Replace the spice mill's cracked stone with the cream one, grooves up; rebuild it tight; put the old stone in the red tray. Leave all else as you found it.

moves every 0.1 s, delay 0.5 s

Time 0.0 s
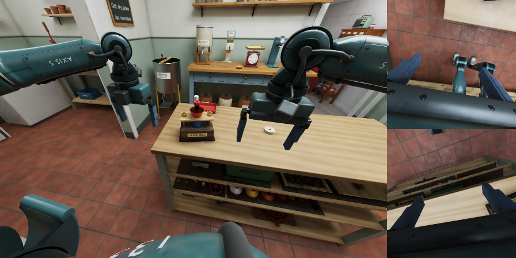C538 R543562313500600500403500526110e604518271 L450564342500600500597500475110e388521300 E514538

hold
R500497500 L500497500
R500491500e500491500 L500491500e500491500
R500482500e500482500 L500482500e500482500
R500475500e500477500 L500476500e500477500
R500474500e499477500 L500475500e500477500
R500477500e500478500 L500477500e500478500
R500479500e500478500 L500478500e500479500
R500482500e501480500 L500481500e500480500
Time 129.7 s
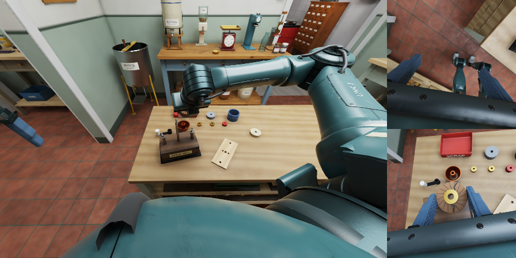C546 R493579352485579559597501523055e575533328 L390562293500600500592500539110e366519222 E477546

R523548512
R516551509e503514497
R510550505e495514502
R505542502
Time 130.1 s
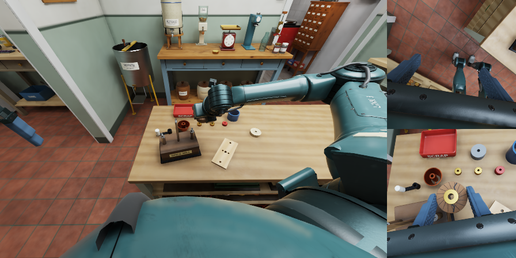C546 R509595360486579560597500522055e590539320 L390561293500600500592500539110e366518222 E477546

R502530500
R499519500
R499511500
R500504500
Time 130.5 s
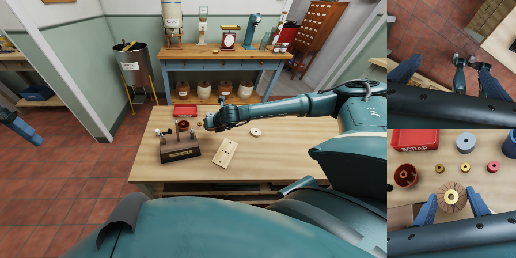C546 R520616366486579560597500522055e595546316 L390561293500600500592500539110e366518222 E477546

hold
hold
R500502499499500500513
hold
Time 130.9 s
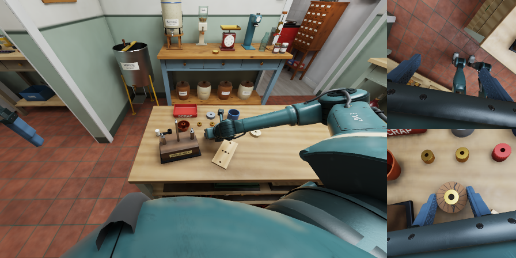C546 R521630366486579560597500522055e592552317 L391562293500600500592500539110e366519222 E477546

hold
hold
hold
hold
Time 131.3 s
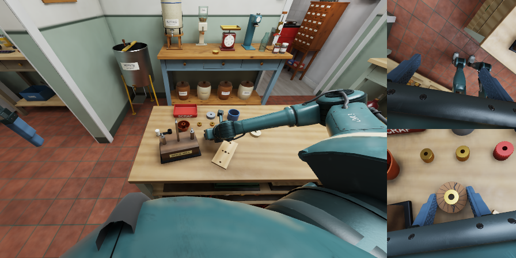C546 R521631367486578561597500522055e592552317 L391562293500600500592500539110e366519222 E477546

R501494496
R504487492500502500500
R512480489500511500500
R522477489500521500500
R536481494500530500500e507492496
R549486500500537499500
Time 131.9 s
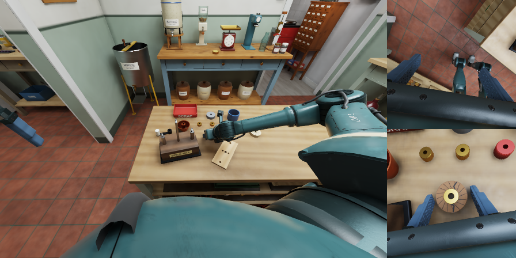C546 R521632366486579560597500522068e592552317 L390562293500600500592500539110e366519222 E477546

R553492505500537499500
R554496507500535500500
R554498507500535500500
R553498506499534500500
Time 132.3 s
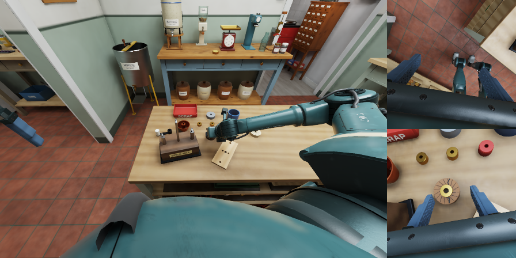C546 R524625363492579561599501512068e595550315 L390562293500600500592500539110e366519222 E477546

R550498506499532500500
R546498505500530499500
R533498503500522499500
R521498502500514500500e501495500
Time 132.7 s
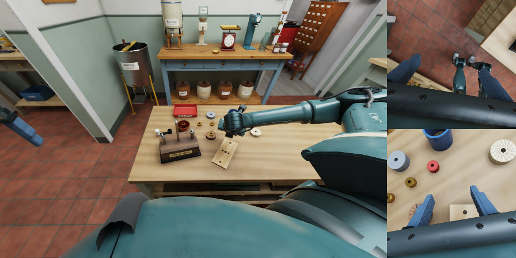C546 R547620363527579556590501456068e599548312 L391561293500600500592500539110e366518222 E477546

R510499501500506500500
hold
hold
hold
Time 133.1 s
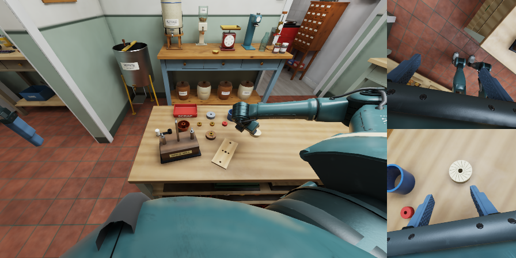C546 R569619365550579536559500419068e602548310 L391561293500600500592500539110e366518222 E477546

R504506502500500500500
R509513504
R515521506
R519526508
R517523508
